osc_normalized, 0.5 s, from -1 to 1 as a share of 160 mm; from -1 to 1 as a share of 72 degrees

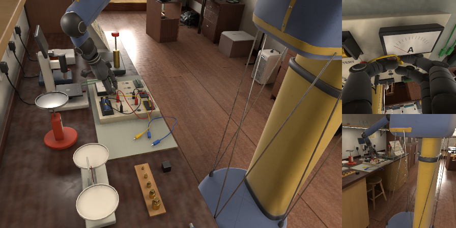R 708 -304 812, -40 -18 -90, 4 -98 17, 0, tips 0 -13 157, 15 14 160, -15 1 157. Base. Camera 733 730 1431, -24 -77 -59, -97 23 9

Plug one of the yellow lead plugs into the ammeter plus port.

[-0.021, -0.011, 0.119, 0.000, 0.000, 0.000, 1.00, 0.000, -0.003, 0.016, 0.000, 0.001, 0.009, 0.000, 0.003, 0.008, 0.000, 0.000, 0.000]
